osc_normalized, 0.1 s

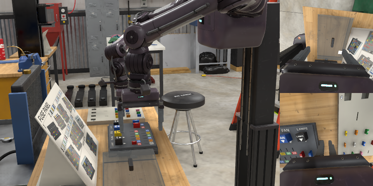R 454 -186 49, 0 0 -100, -12 -99 0, 14. L 475 315 163, 0 0 -100, 99 -12 0, 110. Base. Camera 697 1354 565, -20 -94 -26, -98 22 -3

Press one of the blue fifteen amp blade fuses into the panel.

[-0.001, -0.152, -0.001, 0.000, 0.000, 0.000, 0.74, 0.000, 0.000, 0.000, 0.000, 0.000, 0.000, -1.00, 0.000, 0.000, 0.000]
